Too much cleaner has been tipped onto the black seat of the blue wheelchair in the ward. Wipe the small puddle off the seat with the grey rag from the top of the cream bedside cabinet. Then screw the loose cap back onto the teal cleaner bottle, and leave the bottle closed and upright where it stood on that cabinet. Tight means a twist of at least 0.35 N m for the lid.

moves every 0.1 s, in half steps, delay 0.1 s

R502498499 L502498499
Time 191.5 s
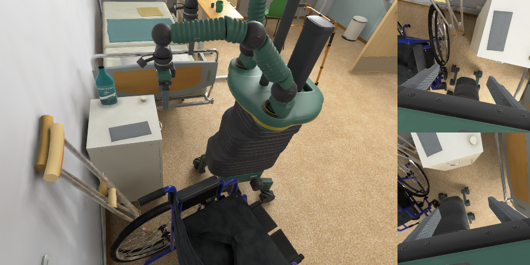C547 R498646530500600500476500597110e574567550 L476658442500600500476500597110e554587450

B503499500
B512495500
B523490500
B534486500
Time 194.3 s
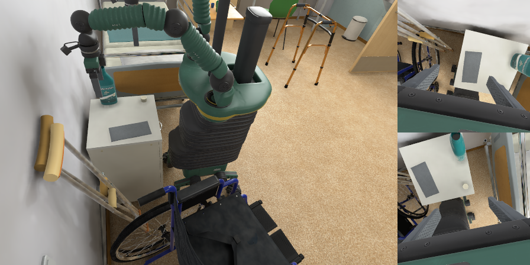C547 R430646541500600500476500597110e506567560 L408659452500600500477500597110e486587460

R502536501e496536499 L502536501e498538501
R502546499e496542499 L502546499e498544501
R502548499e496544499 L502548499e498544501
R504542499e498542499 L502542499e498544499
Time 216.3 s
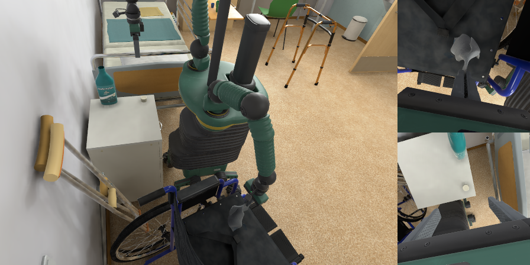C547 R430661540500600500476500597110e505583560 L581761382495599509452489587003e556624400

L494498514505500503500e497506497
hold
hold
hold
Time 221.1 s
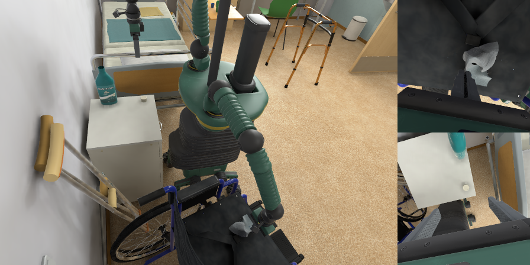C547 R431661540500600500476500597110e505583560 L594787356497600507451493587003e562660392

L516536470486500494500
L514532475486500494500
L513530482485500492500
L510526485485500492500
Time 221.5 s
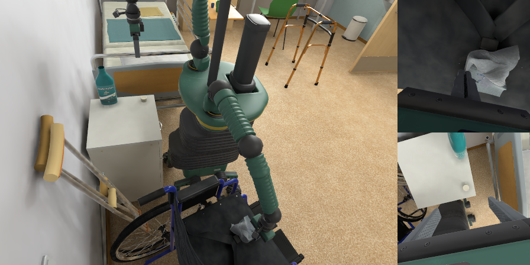C547 R431661540500600500476500597110e505583560 L597795350501600497451503587003e563668393

L509520487486500494500
L505504490
L503488497497500497500
L497468505498500499500
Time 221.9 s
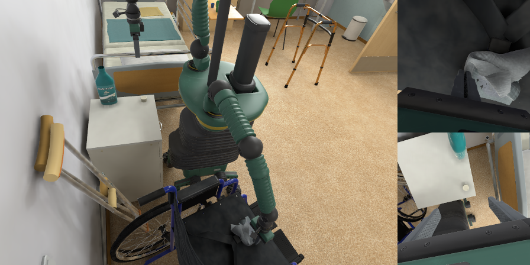C547 R431661540500600500476500597110e505583560 L598798347506599490452511587003e564670393

L492450515498500499500
L490436522498500499500e493424496
L487428527e490416501
L485420529498500499500e491410507
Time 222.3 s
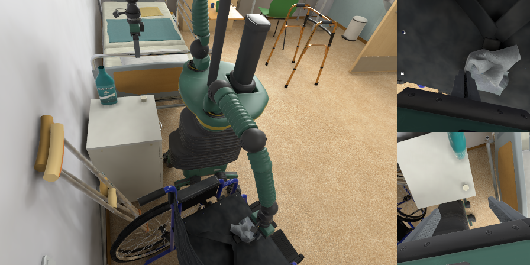C547 R431661540500600500476500597110e505583560 L597788350507599488452514587003e564658393

L484410530
L485402529498500499500
L486400525
L489412520500500500500
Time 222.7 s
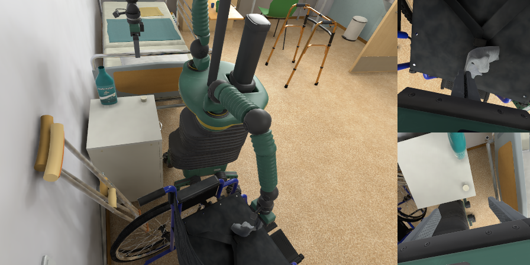C547 R431661540500600500476500597110e505583560 L593769356508599485452517586003e562637396

L492430515500500500500
L496460509
hold
hold
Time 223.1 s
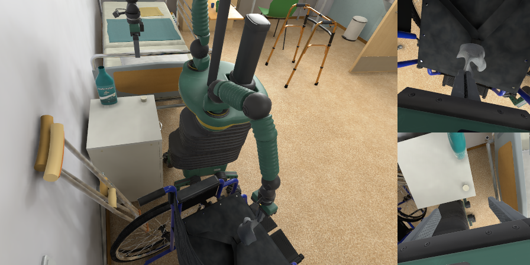C547 R430661540500600500476500597110e505583560 L592757358508599485452517586003e559624401

hold
hold
hold
L501496502
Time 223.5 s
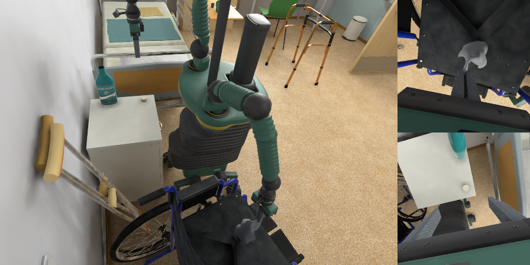C547 R430661540500600500476500597110e505583560 L592758358508599485452517586003e559624400

L502496501
hold
hold
hold
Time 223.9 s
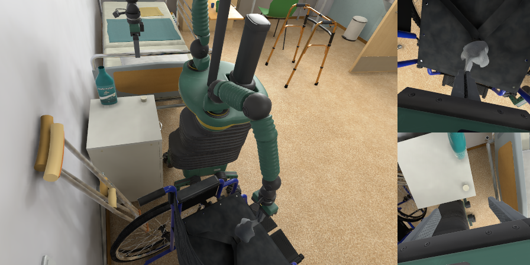C547 R431661540500600500476500597110e505583560 L592758358508599485452517586003e559624401

hold
hold
hold
hold
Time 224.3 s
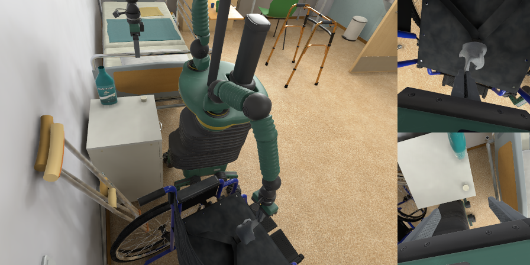C547 R431661540500600500476500597110e505583560 L592758358508599485452517586003e559624401

hold
hold
hold
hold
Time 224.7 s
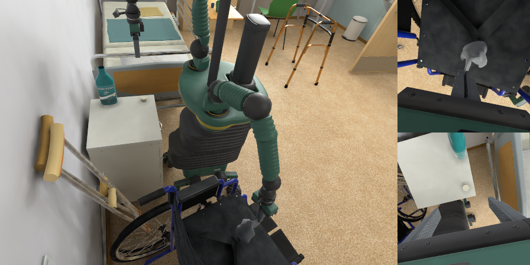C547 R431661540500600500476500597110e505583560 L592758358508599485452517586003e559624401

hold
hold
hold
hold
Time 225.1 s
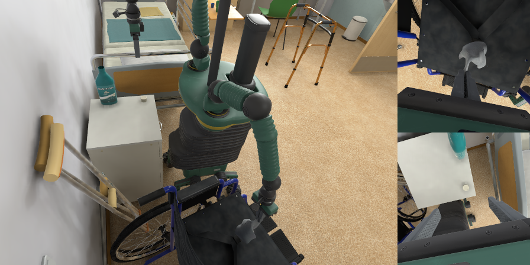C547 R431661540500600500476500597110e505583560 L592758358508599485452517586003e559624401

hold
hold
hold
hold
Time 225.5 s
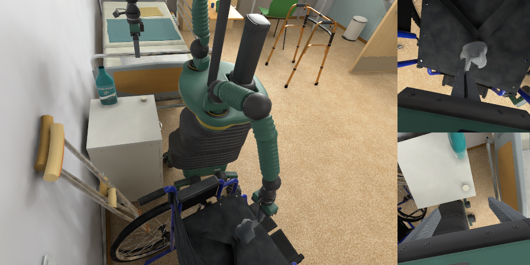C547 R431661540500600500476500597110e505583560 L592758358508599485452517586003e559624401

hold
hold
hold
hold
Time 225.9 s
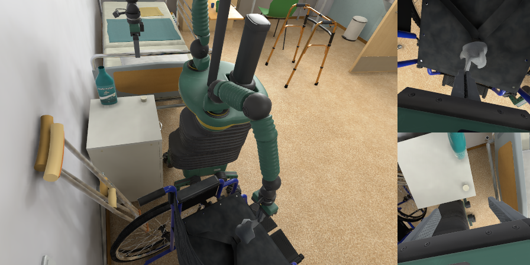C547 R431661540500600500476500597110e505583560 L592758358508599485452517586003e559624401

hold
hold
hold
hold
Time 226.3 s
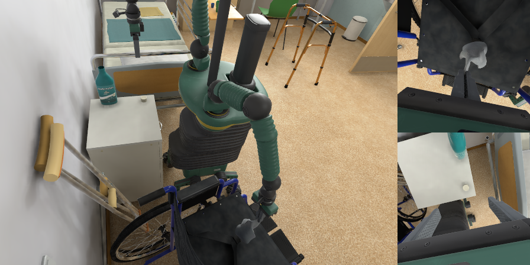C547 R431661540500600500476500597110e505583560 L592758358508599485452517586003e559624401

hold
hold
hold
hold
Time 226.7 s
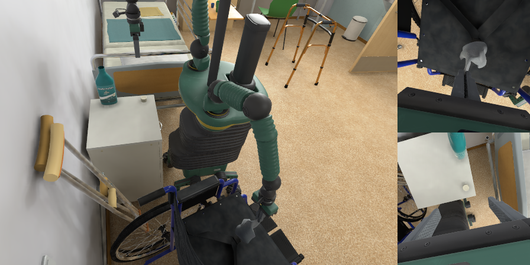C547 R431661540500600500476500597110e505583560 L592758358508599485452517586003e559624401

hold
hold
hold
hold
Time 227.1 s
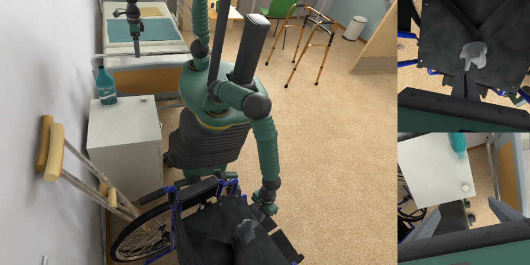C547 R431661540500600500476500597110e505583560 L592758358508599485452517586003e559624401

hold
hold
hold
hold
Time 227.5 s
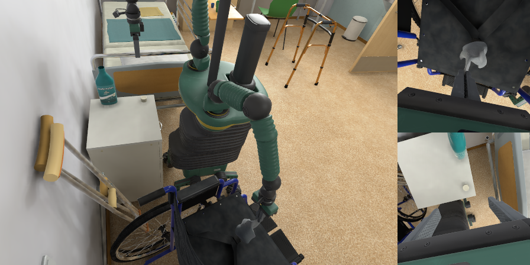C547 R431661540500600500476500597110e505583560 L592758358508599485452517586003e559624401

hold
L515510479
L529524454
L539538435
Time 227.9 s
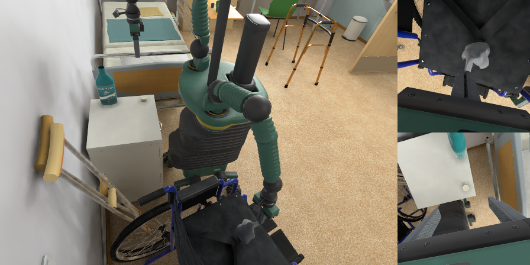C547 R430661540500600500476500597110e505583560 L595760354508599486452517586003e560630398

L541542432
L517538472
L492532521500500500500
L473526551501500502500
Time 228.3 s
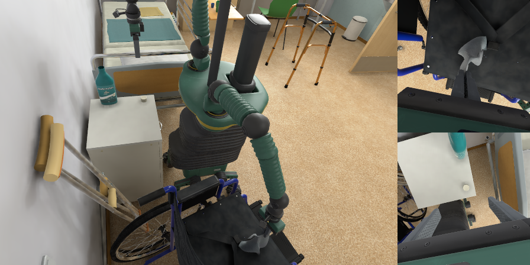C547 R431661540500600500476500597110e505583560 L599769347508599487452515586003e562641395

L467522559502500501500
L470524556505500503500
L475530549505500503500
L477534544505500503500
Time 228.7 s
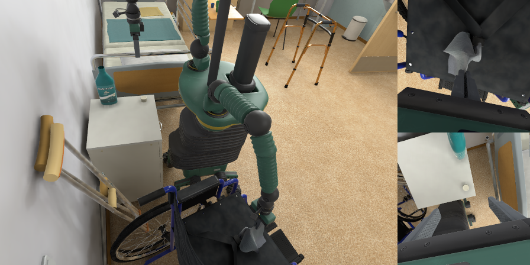C547 R430661540500600500476500597110e505583560 L593774358506599489452513587003e563639396

L479536542505500503500
L478536540505500505500
L480536539
L479536537503500503500
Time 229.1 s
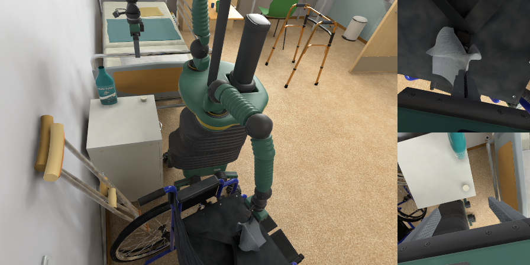C547 R430661540500600500476500597110e505583560 L589783366504600492452509587003e565643395

L479536537505500503500
L483536534505500503500
L485534529505500503500
L490530524505500503500
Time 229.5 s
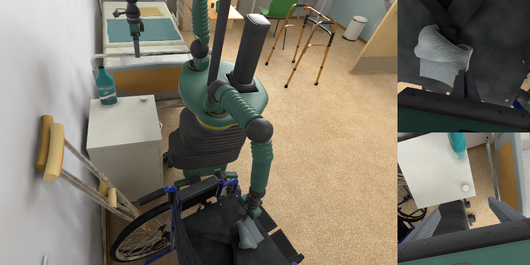C547 R430661540500600500476500597110e505583560 L585791373502600496451505587003e567648395

L489526520505500503500e490526493
L489520520505500503500
L488514524507500504500
L485506529507500504500
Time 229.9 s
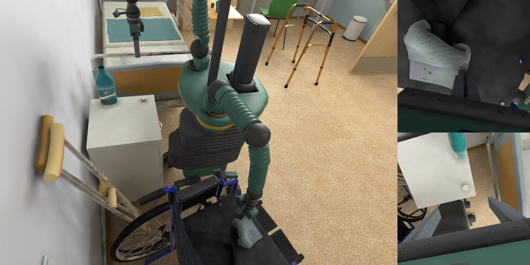C547 R430661540500600500476500597110e505583560 L582797377500600499451501587004e567653394

L485502529507500504500
L486490525507500504490
L490478517507500504500
L497462505
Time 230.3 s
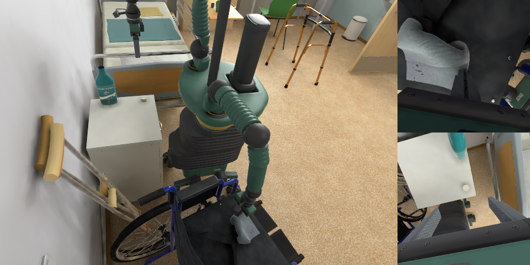C547 R431661540500600500476500597110e505583560 L579795382497600505451494587003e565652394

L506448492
L510434485
L512424482
L512412484
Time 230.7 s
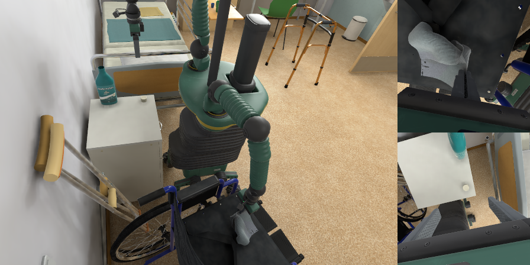C547 R431661540500600500476500597110e505583560 L581783380497600506451494587003e562641395

L510402485
L507396490
L504396493e463428523
L503408495
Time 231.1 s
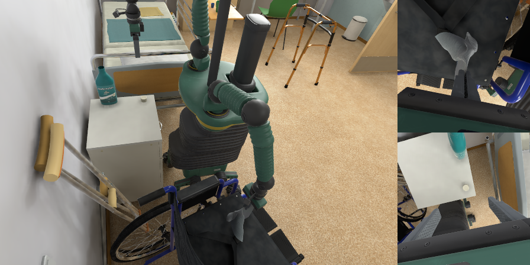C547 R431661540500600500476500597110e505583560 L582764377497600505451494587003e559629398

L501428498
L501460502
L501486502
hold
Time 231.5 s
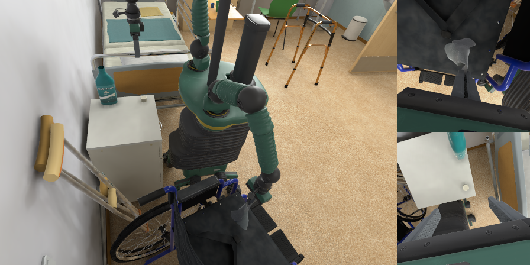C547 R430661540500600500476500597110e505583560 L583752377497600506451493587003e553619402

hold
hold
hold
hold
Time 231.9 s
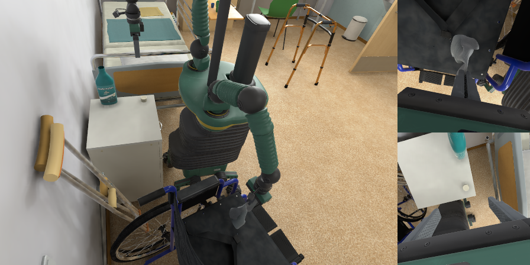C547 R430661540500600500476500597110e505583560 L583752377497600506451493587003e553619402

hold
hold
hold
hold
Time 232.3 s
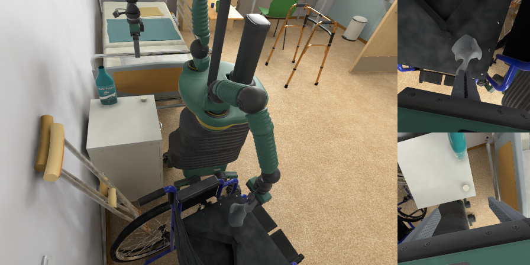C547 R430661540500600500476500597110e505583560 L583753377497600506451493587003e553619402

hold
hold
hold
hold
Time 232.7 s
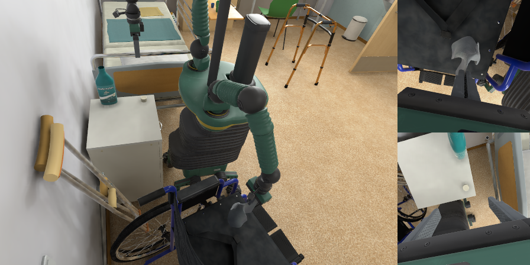C547 R430661540500600500476500597110e505583560 L583753377497600506451493587003e553619402

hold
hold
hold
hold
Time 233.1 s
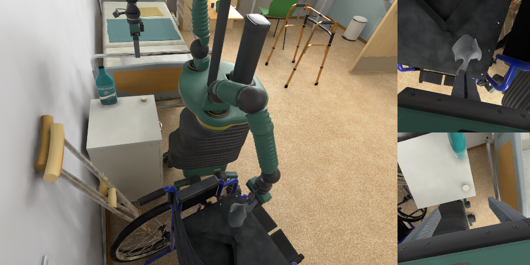C547 R430661540500600500476500597110e505583560 L583753377497600506451493587003e553619402

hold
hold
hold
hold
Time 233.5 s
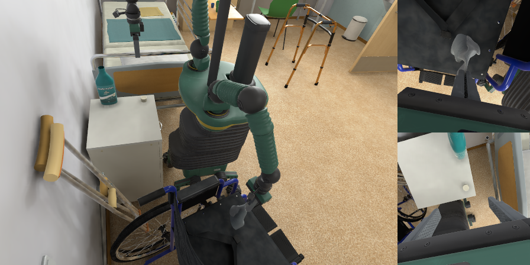C547 R430661540500600500476500597110e505583560 L583753377497600506451493587003e553619402

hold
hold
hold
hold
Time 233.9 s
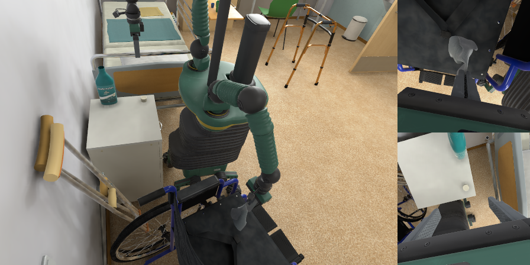C547 R430661540500600500476500597110e505583560 L583753377497600506451493587003e553619402

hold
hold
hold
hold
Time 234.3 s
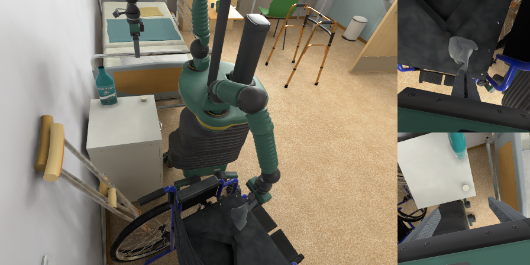C547 R430661540500600500476500597110e505583560 L583753377497600506451493587003e553619402

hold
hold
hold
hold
